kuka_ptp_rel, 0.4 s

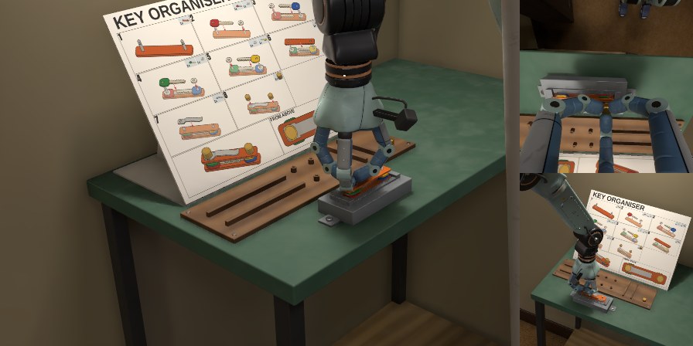R joints 27 32 108 5 33 -93, 413 -221 44, 1 -1 -100, 47 88 -1, 9, tips 0 -13 132, 11 6 132, -11 6 132. Torso joints 292. Base. Camera -171 484 495, 67 -61 -43, -70 -71 -6

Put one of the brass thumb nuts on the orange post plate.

PTP_REL {A1 0.00, A2 0.02, A3 -0.02, A4 0.47, A5 0.01, A6 50.95}
GRIP(0.0)
